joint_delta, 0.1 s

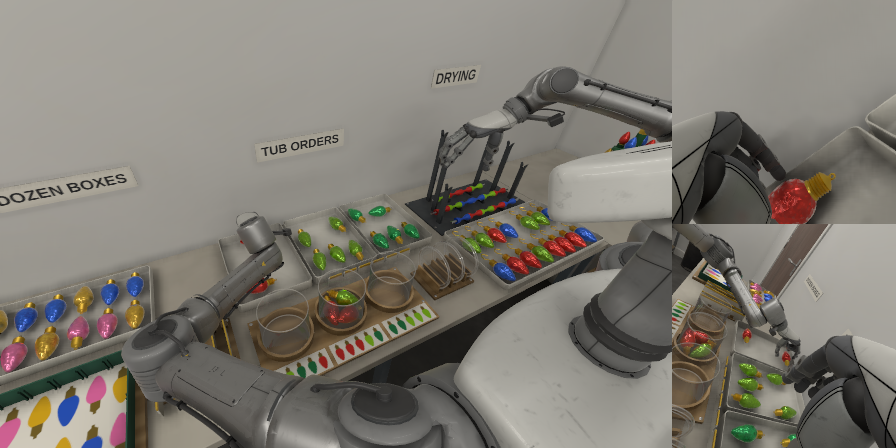R joints 82 100 -57 117 137 -60 -31, 518 -312 314, 7 16 -99, 38 91 17, 104, tips 9 -10 133, 25 112 135, 7 113 135, -11 113 131. L joints 57 47 -67 89 16 -51 75, 819 208 28, 34 -1 -94, -94 3 -35, 39, tips 12 -13 134, 16 -89 135, 7 -47 80, -11 -44 71. Torso joints 590. Base. Camera 31 328 685, 69 -37 -62, -46 -89 2

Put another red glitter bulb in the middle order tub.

Rt500500500i500500500m500500500r500500500 L500500500500500500500498t500498500i500503500m500500500r500500500 B500500500
